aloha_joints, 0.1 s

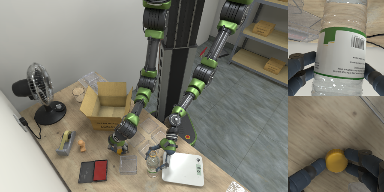R joints 26 17 78 -37 -84 -106, 513 -505 869, 1 3 -100, 17 99 3, 25, tips 0 -22 144, 12 20 146, -12 20 147. L joints -45 37 42 -66 -30 -35, 654 -335 964, 44 -76 -47, 87 50 0, 57, tips 0 41 145, 12 -33 147, -12 -32 147. Torso joints 705. Camera 1039 -433 1867, -68 10 -72, 15 99 -1
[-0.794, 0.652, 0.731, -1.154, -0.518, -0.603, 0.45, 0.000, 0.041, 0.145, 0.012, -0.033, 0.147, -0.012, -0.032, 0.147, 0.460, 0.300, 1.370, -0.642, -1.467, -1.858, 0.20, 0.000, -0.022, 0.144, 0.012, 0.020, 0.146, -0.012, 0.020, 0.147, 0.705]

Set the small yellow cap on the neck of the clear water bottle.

[-0.794, 0.649, 0.738, -1.149, -0.520, -0.609, 0.33, 0.000, 0.023, 0.142, 0.012, -0.019, 0.143, -0.012, -0.017, 0.144, 0.450, 0.298, 1.413, -0.646, -1.471, -1.934, 0.08, 0.000, -0.009, 0.140, 0.012, 0.008, 0.142, -0.012, 0.009, 0.143, 0.705]
